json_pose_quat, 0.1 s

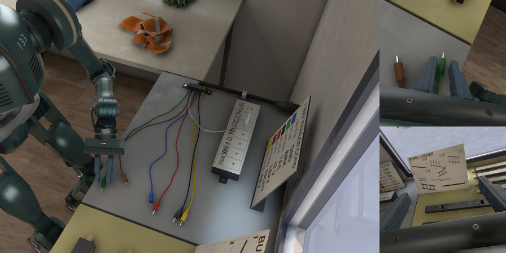R 369 -453 433, 89 30 -34, 28 -96 -9, 110. L 353 -3 21, 36 -70 -61, -89 -46 0, 21. Base. Camera 806 -364 919, -28 58 -77, 87 48 4
{"right": {"position": [0.369, -0.453, 0.433], "rotation": [0.120, -0.813, -0.090, -0.563], "gripper": 0.110}, "left": {"position": [0.353, -0.003, 0.021], "rotation": [0.230, 0.768, -0.465, 0.375], "gripper": 0.021}, "base": [0.000, 0.000, 0.000]}

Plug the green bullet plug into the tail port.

{"left": {"position": [0.354, -0.003, 0.015]}}
